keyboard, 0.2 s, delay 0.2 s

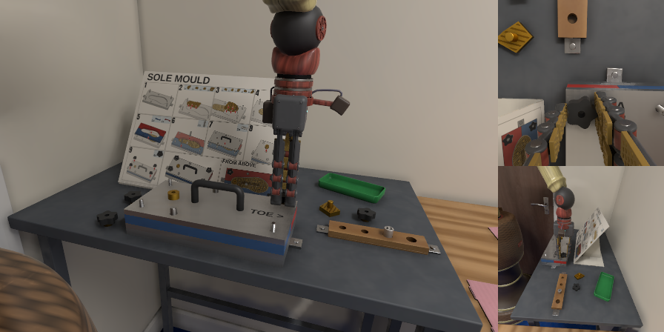R 76 240 519, 0 100 0, -22 0 -98, 33. Camera 320, 1 35 94, 100 -3 0

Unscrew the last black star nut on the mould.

> d1 s1 q1 z11
